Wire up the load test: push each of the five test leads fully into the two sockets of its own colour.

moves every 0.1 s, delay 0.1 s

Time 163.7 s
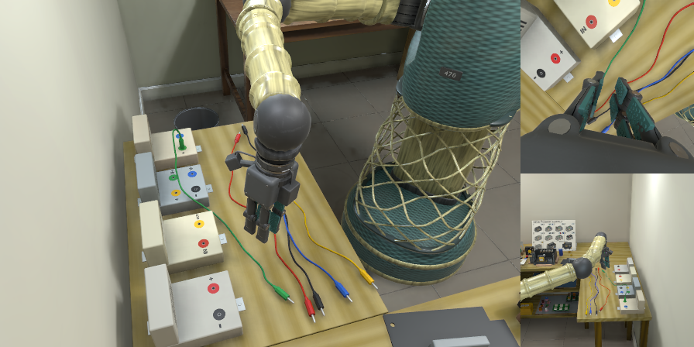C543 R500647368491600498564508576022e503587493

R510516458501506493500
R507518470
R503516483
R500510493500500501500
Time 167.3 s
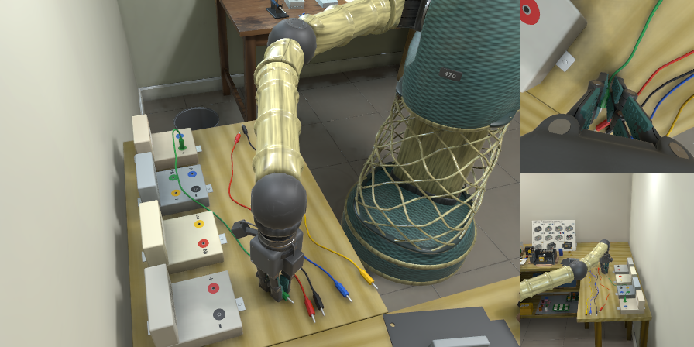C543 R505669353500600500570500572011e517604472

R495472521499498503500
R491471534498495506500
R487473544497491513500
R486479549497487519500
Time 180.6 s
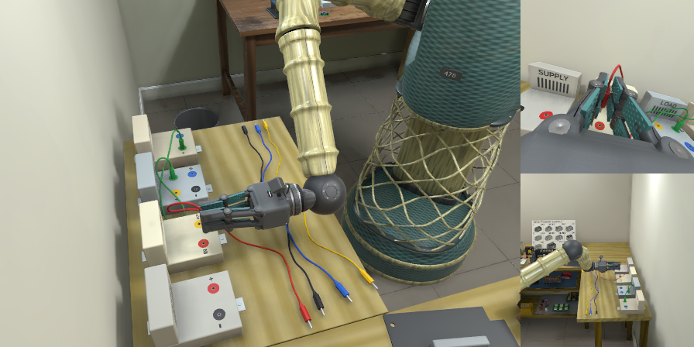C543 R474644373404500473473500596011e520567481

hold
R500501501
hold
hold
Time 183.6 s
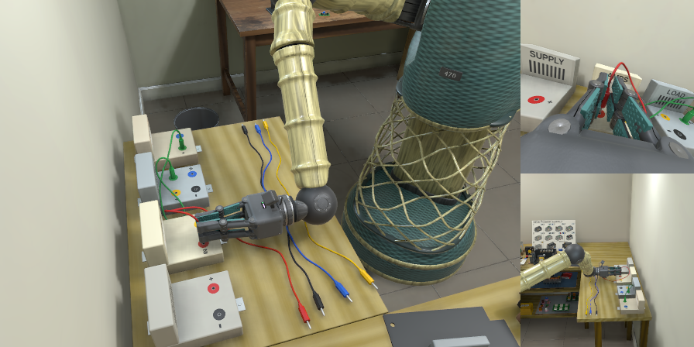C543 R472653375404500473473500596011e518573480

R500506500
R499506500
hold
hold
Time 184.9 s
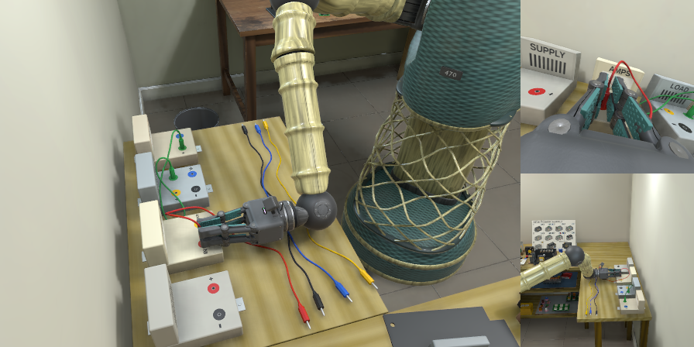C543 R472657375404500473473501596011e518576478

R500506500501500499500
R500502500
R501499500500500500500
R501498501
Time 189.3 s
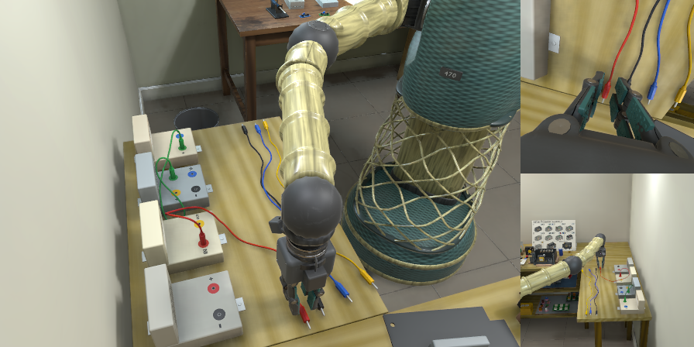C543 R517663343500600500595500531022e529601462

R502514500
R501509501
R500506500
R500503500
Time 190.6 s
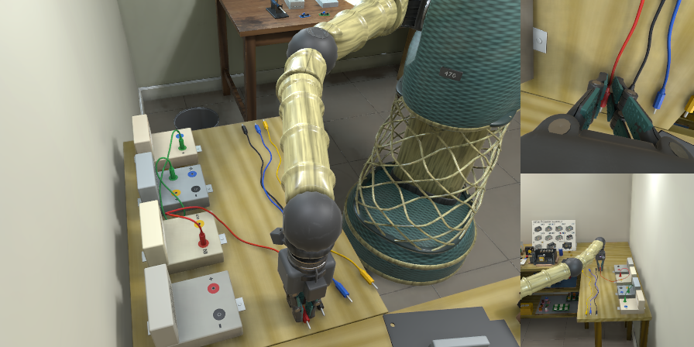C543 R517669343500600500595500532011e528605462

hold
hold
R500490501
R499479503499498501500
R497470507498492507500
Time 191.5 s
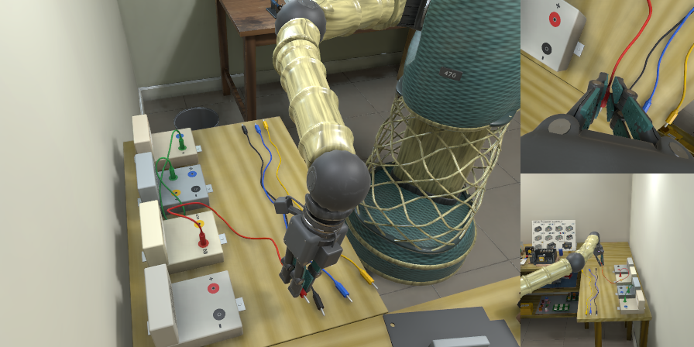C543 R514654347475597494581524553011e522592470

R487484509503477528500e494474514
R486484509505478529500e497477510
R484486507508479530500e502476507
R482487504510481530500
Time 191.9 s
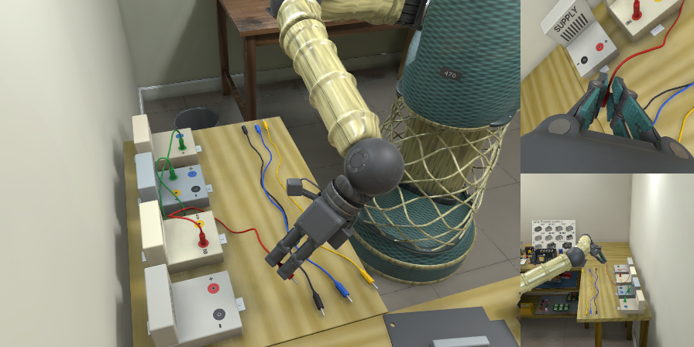C543 R508647352440578484540547578011e519580476

R482488502511484530500
R480490500513486531500
R479491498515487532500
R480493496516490532500
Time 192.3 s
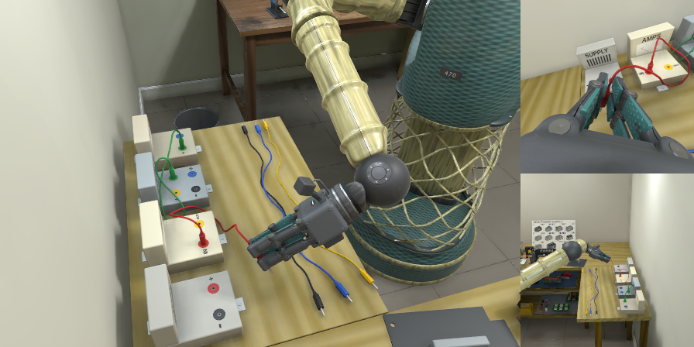C543 R499642352415547477497540592011e523571475

R479493496516493532500
R475496494516495531500
R471500492515497528500
R472508492509499518500
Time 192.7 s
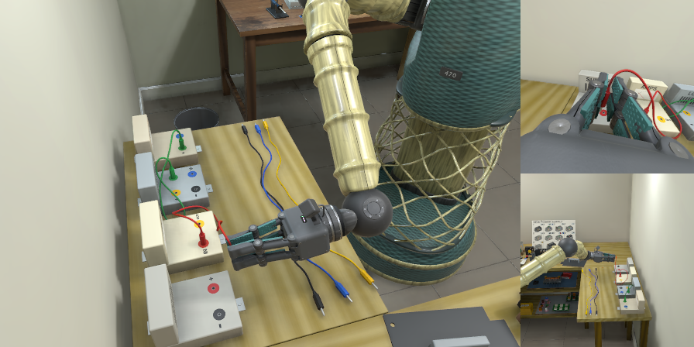C543 R488640350404510474475509596011e532570468

R476514493503499508500
R486513497
R495509499500500500500
R500505500
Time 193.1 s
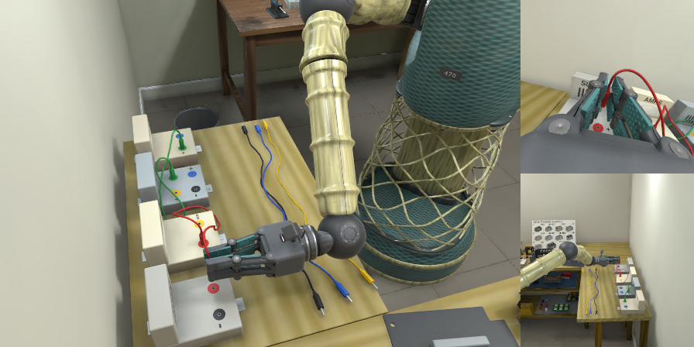C543 R480645347404500473473500596011e534577463

hold
hold
R500500500
hold
hold
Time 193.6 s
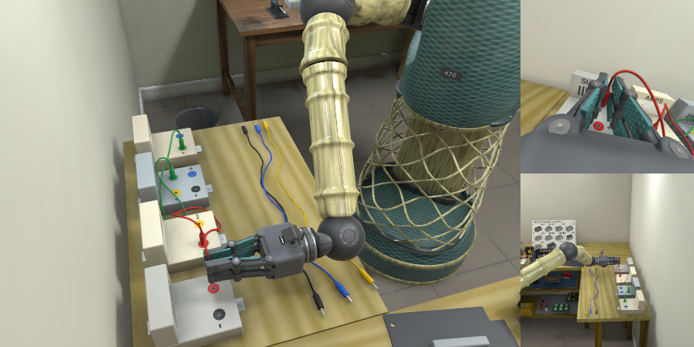C543 R480646347404500473473500596011e534579463

hold
R500506502
R500513504
R500515503
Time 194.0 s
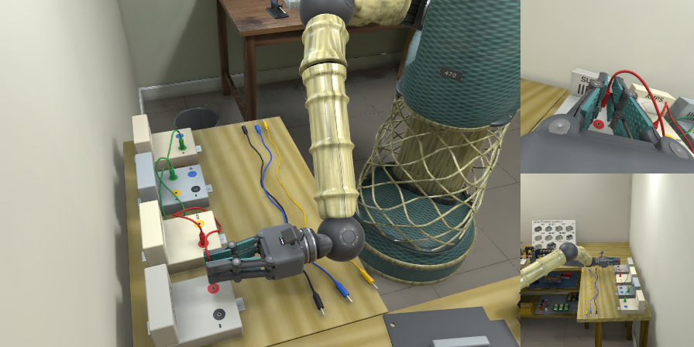C543 R480648348404500473473500596011e534579463

R500513502
R501511502
R501509501
R500508500
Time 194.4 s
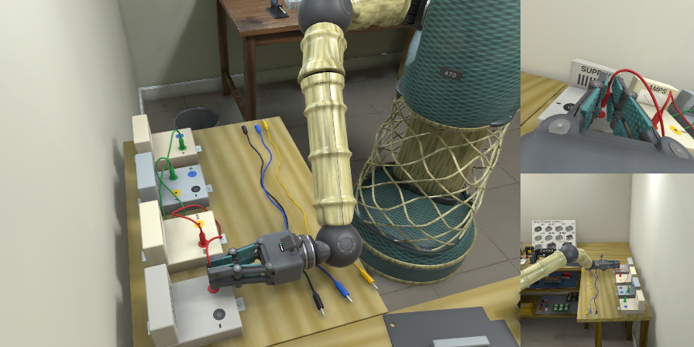C543 R480653349404500473473500596011e533583462

R500506500
hold
hold
R500506500500500499500
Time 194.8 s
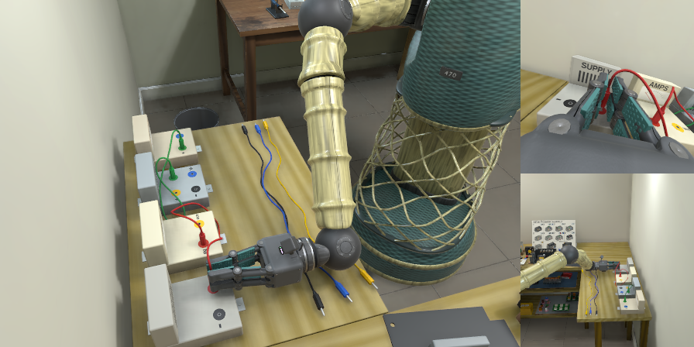C543 R480655349404499473473500596011e533584462

R500509500500500498500e502502498
R499511500
R500512499501500498500
R499515499
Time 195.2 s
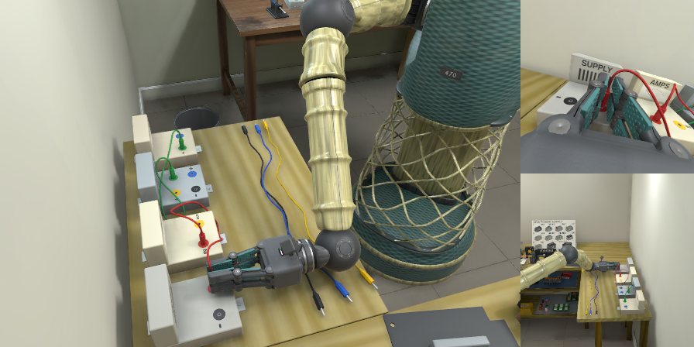C543 R480656349404500473473501596011e534585461

R499517499502500497500
R499516499
hold
R499511500
R500506500500500499500
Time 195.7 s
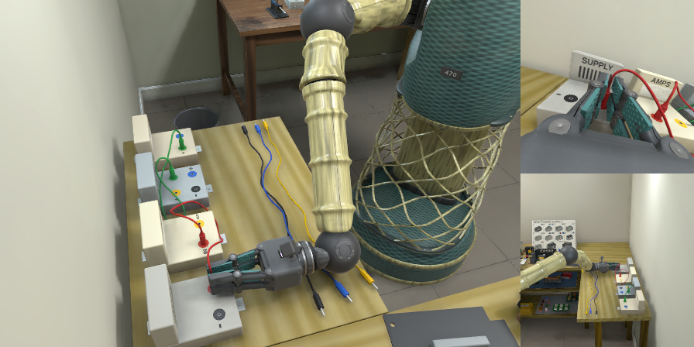C543 R480658349403500474474500597011e534586461

R500503500500500500500
R500499500
R500499500500500500500
hold
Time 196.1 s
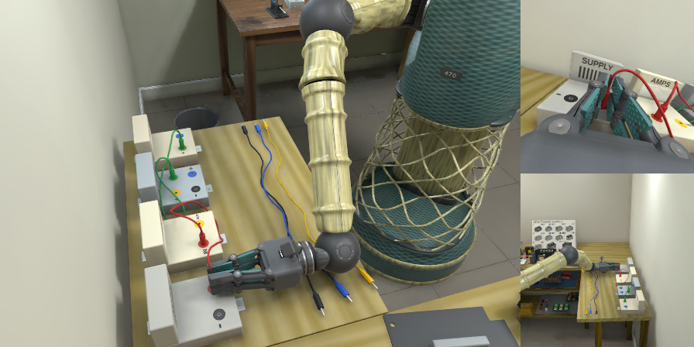C543 R480658349404500474474500596011e534586461

hold
R500499500500500500511
hold
hold
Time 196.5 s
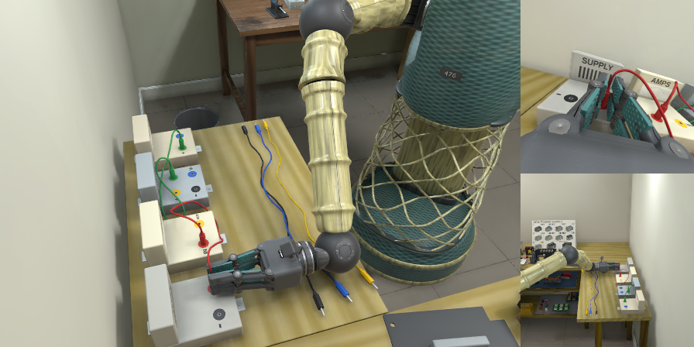C543 R480657349404500474474500596015e534585461

hold
R503500501
R507499502
R515498504
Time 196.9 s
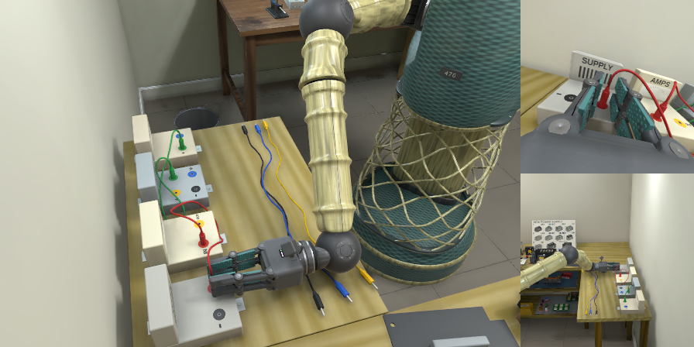C543 R480657349404500474474500596022e534585461

R525497506
R533491513502500498500
R536481522505500495500
R531476534510500492500
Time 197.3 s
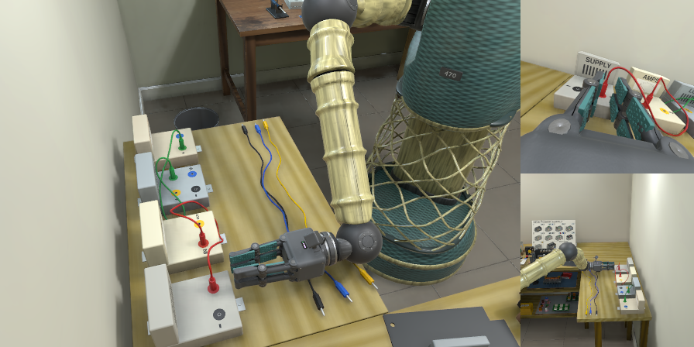C543 R492655354404503473473498596022e535580462

R520481545516499489500e485450535
R510489551521497486500e480451543
R506493552524496485500
R504495551525494484500
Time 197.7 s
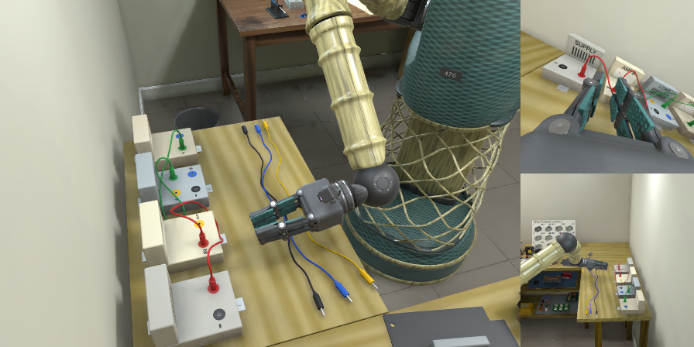C543 R500648374407526473468479592022e529559476

R503497550525492484500
R501498551525490484500
R501499551525489484500
R501499551524487483500
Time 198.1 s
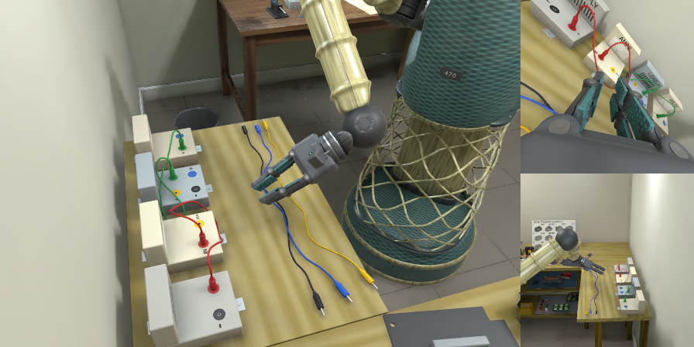C543 R502646396420556477448456574022e519544499

R500499551522486483500
R500499551520485483500
R500500551520483482500
R499500551519482482500
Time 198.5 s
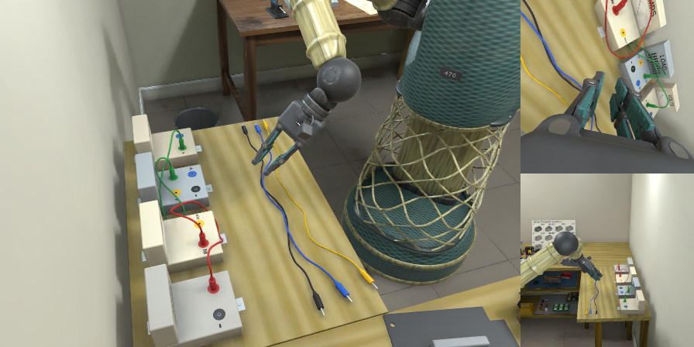C543 R502646419442579483423453544022e509538525

R498501551517481482500
R499501551515480481500
R499502551513480480500
R498503552511480481500
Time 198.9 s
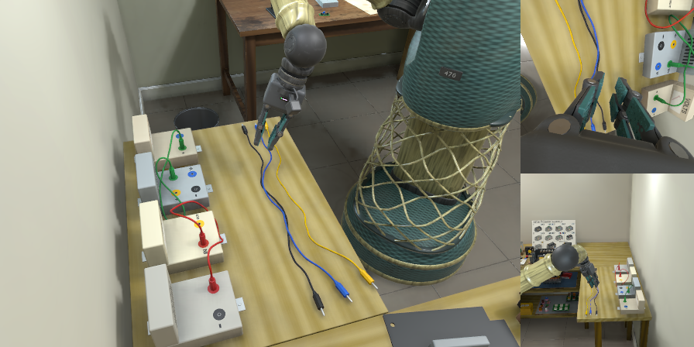C543 R502646441470595491405470508022e499543552

R498505554510480482500
R498508555508483485500e486535557
R497512554505488489500
R497516547503492492500
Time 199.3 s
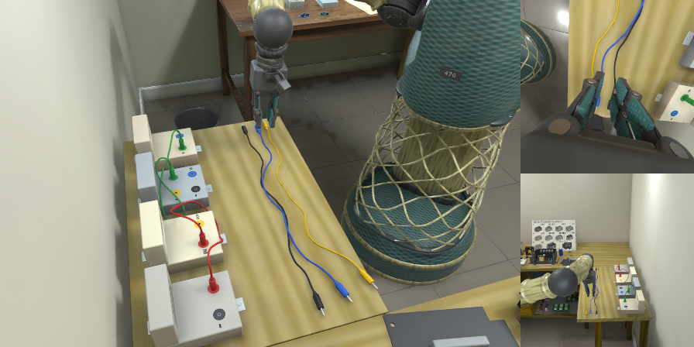C543 R501649465495600498402494479022e492556578

R498518533
R499516519
R500511509
R500505504
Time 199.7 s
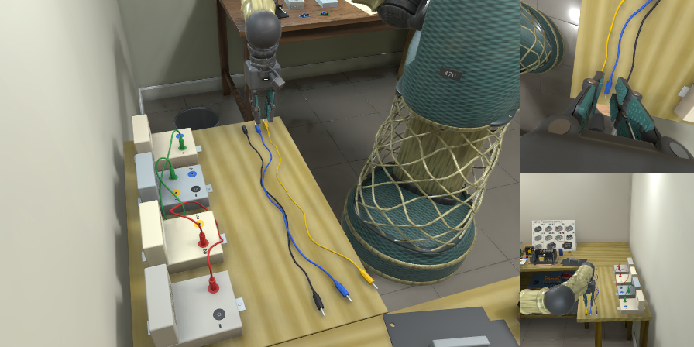C543 R500656477500600499403500474022e491567593

R500502501
hold
hold
hold
R498505497500499500505
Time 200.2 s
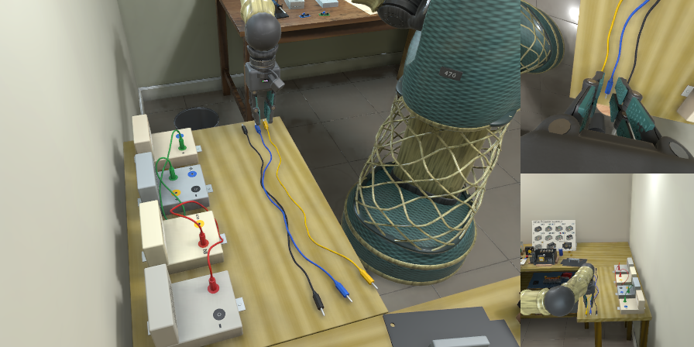C543 R500657478500600500403500474022e490568594

R495512495500498500500
R493518495
R494521495500499500500
R497518497
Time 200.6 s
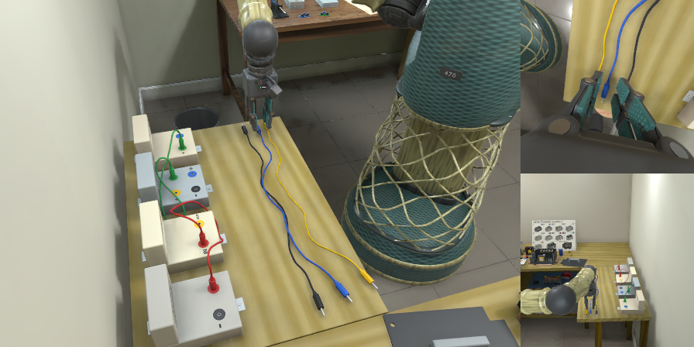C543 R498662476500600500404500473027e490568591

R499514499500499500500
R501509500
R501506500
R500503499
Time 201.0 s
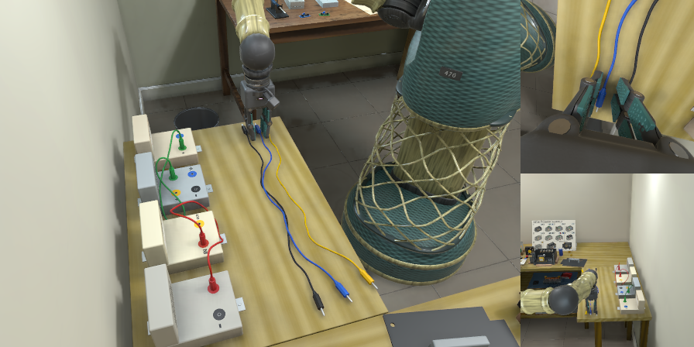C543 R497669476500600500404501471027e488570588

hold
hold
R500501499500500500490
R500501499500500500490
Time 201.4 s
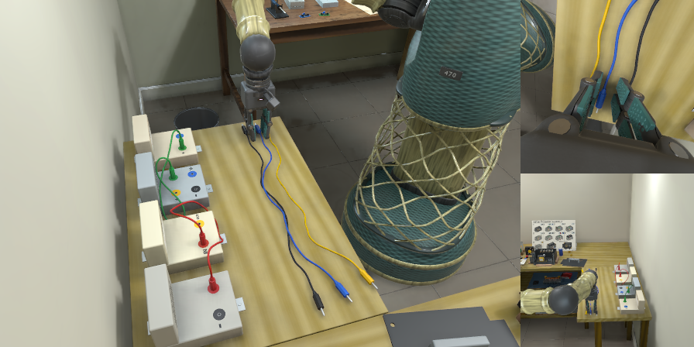C543 R497669476500600500404500472027e488570588

R500500500500500500473
hold
R501500500
hold
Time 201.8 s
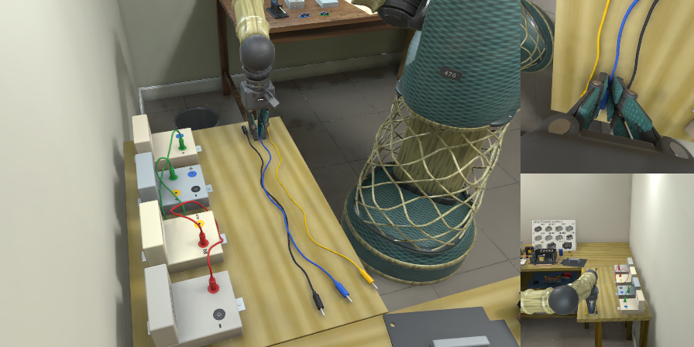C543 R497669476500600500404500472011e488570588

hold
hold
R499491497
R497482493499501501500
R493475483498505505500
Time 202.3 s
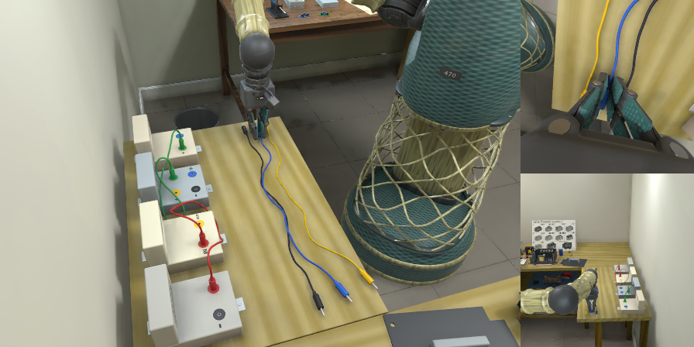C543 R497666475500600500404500472011e489569588

R489473474497511510500
R488478471494518516500
R488483474490522521500e507477480
R488486476487524523500
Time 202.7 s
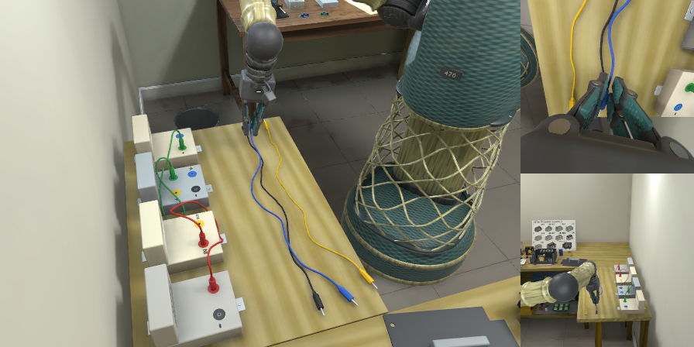C543 R492656464481598495402481493011e491560581

R488489477484523522500
R488490476482522522500
R488490476480522521500e503491471
R489490476478520520500e501497469
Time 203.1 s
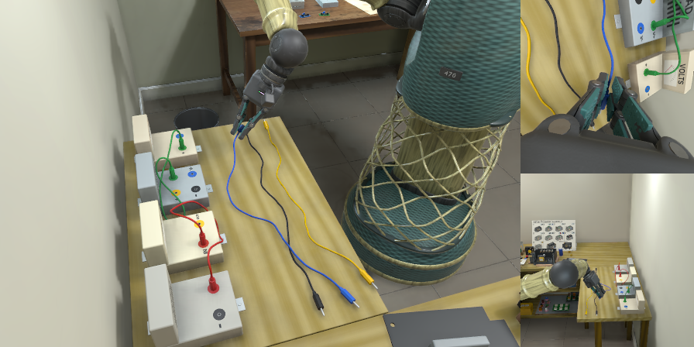C543 R486651454447584485418454533011e494552570

R488491477477519520500e499502468
R488491477475517520500
R488491476473515520500
R487491477472513519500
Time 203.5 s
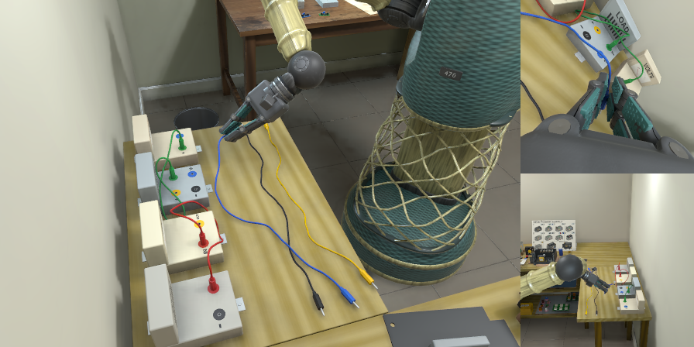C543 R481647443421557478446453570011e494552556

R487491478471511519500
R486490478470508519500
R484490478470506518500
R476490479473504516500
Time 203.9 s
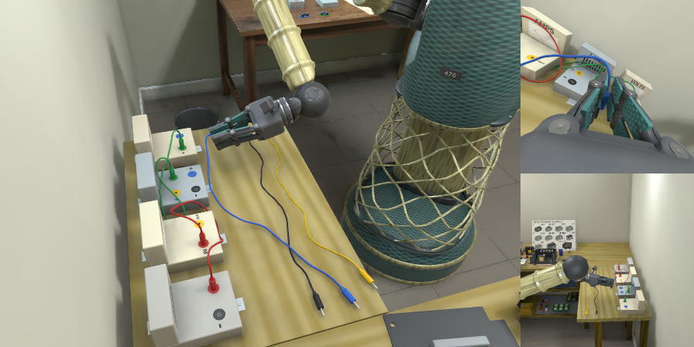C543 R474643433406523474469478593011e492559541

R470492480477502514500
R472503486486501508500
R479514493495500503500
R489514498
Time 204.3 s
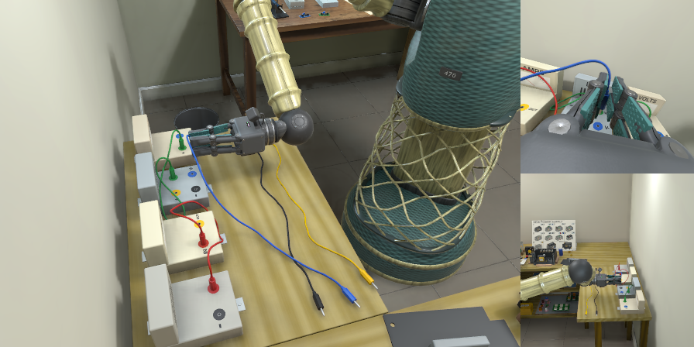C543 R463642425403500474474500597011e490569533

R496510500
hold
R500501500
hold
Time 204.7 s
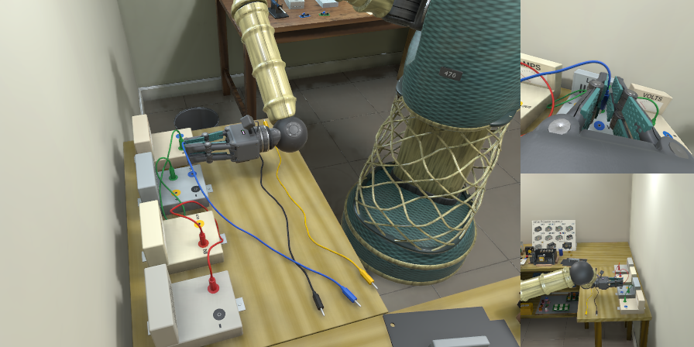C543 R461646425404500474474500596011e490572532

hold
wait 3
R501505502
R501510505
R500512504
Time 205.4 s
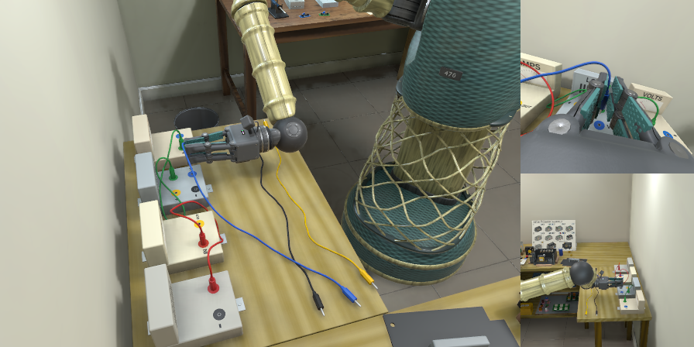C543 R461647425404500474474500596011e490572532

R500511502
R500510501
R500508501
R500506500
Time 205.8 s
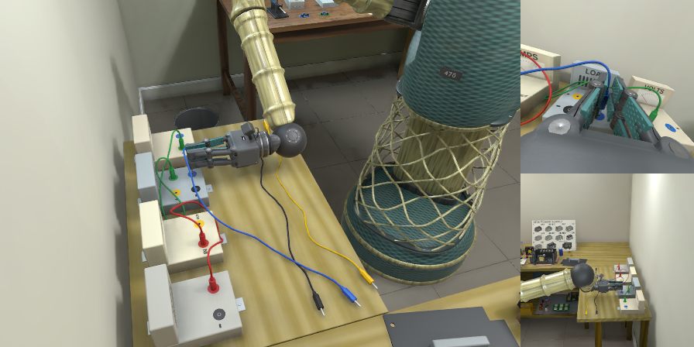C543 R461652427404500474474500596011e489575531

R501505500
R501504500
hold
hold
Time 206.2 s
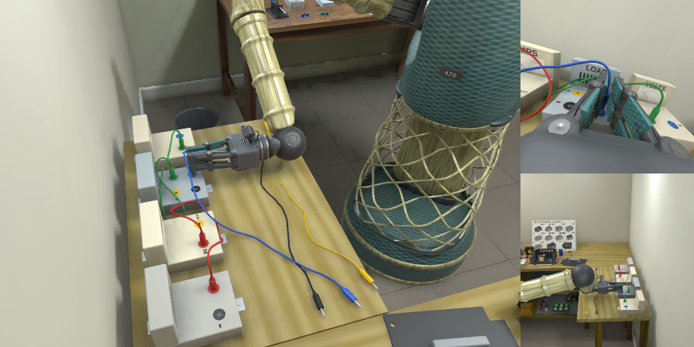C543 R461654427404499474474501596011e489576530

R500506500501500499500
R500509500501500498500
R500511500
R500511500
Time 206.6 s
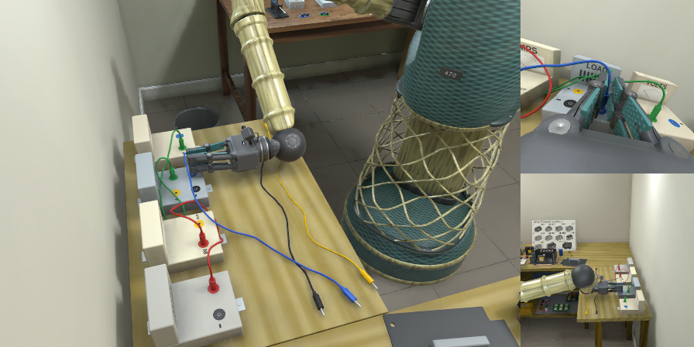C543 R461655427404500474474500596011e489577530

R500514500501500497500
R499516499502500496500
R499514500
hold
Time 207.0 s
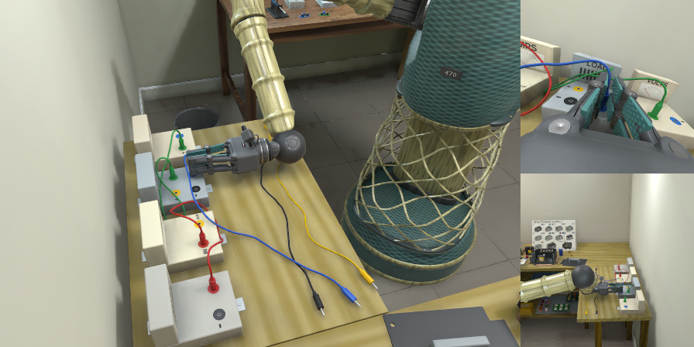C543 R461656427403500474474500597011e488578529

R500510500501499497500
R500506500501499498500
R501502500501500499500
R501499500500500500500
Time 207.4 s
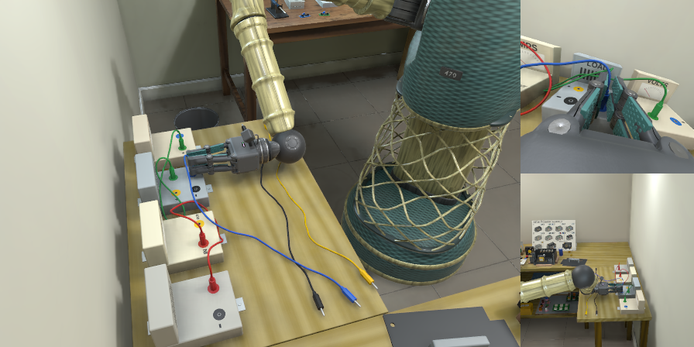C543 R461656427404500474474500596011e488578529

R501498500
hold
hold
R501498500500500500511
hold
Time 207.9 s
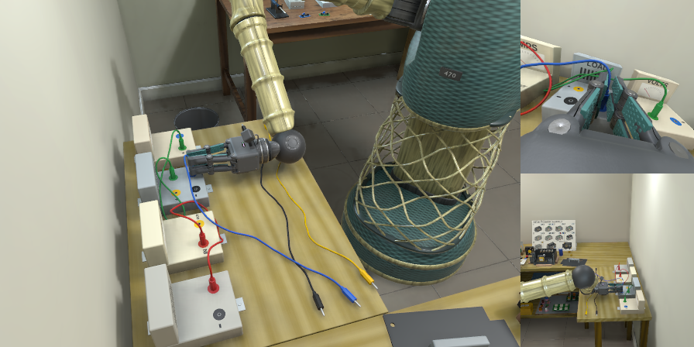C543 R461656427404500474474500596011e488578529

hold
hold
R503500500
R507500502e502497497
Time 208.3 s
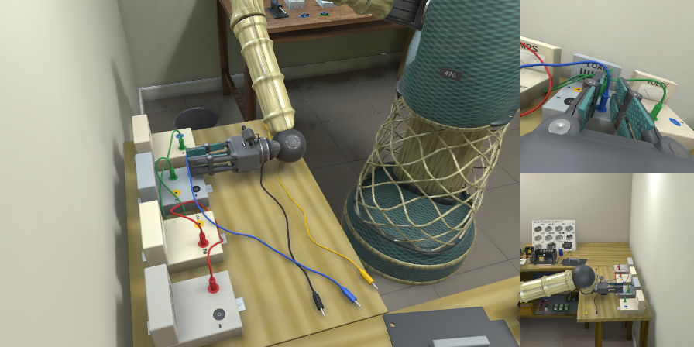C543 R461656427404500474474500596022e488578529

R516499504
R527497507
R536490505500500496500
R543480500498500489500
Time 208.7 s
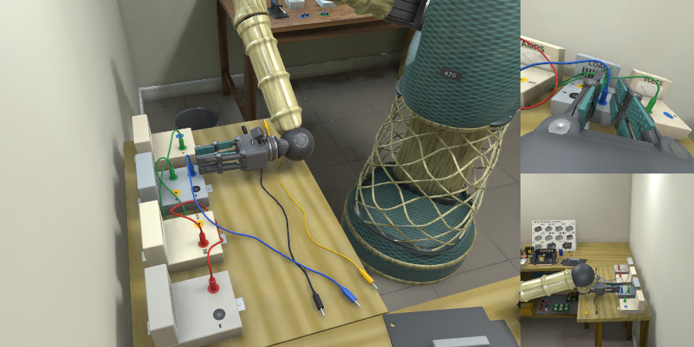C543 R468655429404500473473500596022e489576529

R545478489495501482500
R541483475493503477500
R536491465491505473500
R533496461489506471500
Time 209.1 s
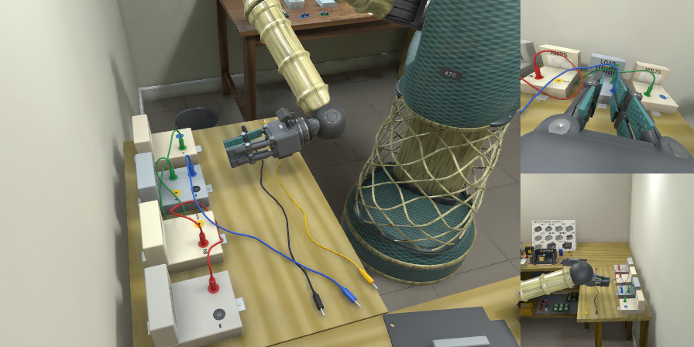C543 R486647424406522475477513596022e490573529

R532497461488508470500
R531497461489510470500
R529499460490511471500
R529500459491513471500
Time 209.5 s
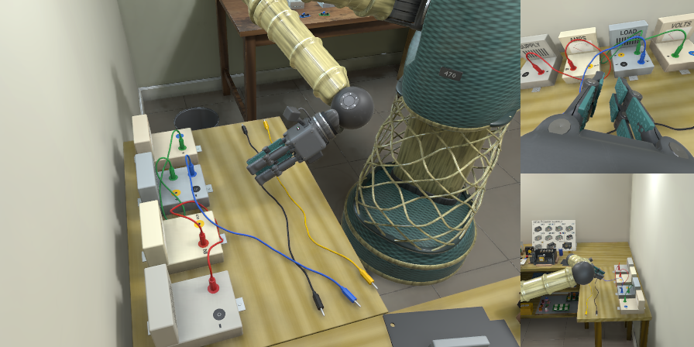C543 R500646407421557479500534594022e491578520

R529500458493515472500
R528500458494515472500
R528501458496516472500
R526501459497518473500
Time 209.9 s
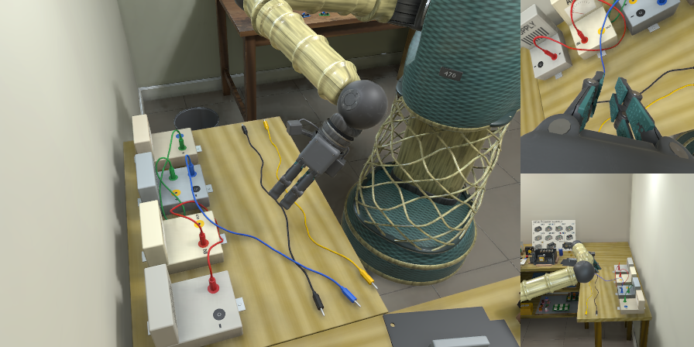C543 R513646389448584486536536586022e496584506

R527503457499519474500
R527504457501519475500
R527507456502517479500
R527512454502514484500
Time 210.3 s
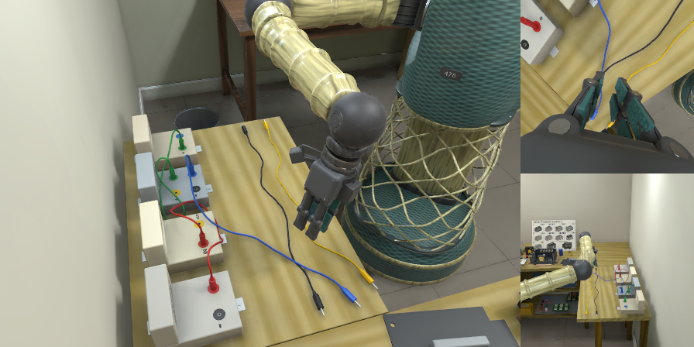C543 R525647370482598496570515570022e505592489

R524517460501509489500
R517519471500505495500
R508517483
R504512492
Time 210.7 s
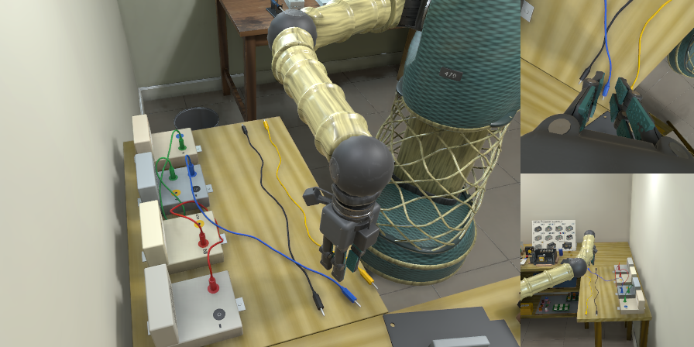C543 R535653353501600501581499558022e518599472

R502507498
R500502500
hold
hold
